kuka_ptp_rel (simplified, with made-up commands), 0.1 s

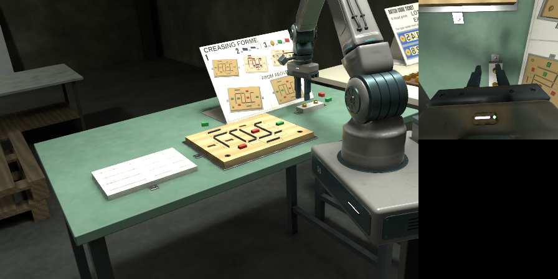R joints 87 31 -6 104 5 45 -120, 53 -501 70, 1 1 -100, 42 -91 0, 32. Torso joints 519. Base. Camera 554 857 517, -10 -92 -38, -98 15 -10

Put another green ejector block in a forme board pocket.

PTP_REL {A1 2.34, A2 1.60, A3 0.24, A4 -2.87, A5 0.31, A6 1.05, A7 -2.53}
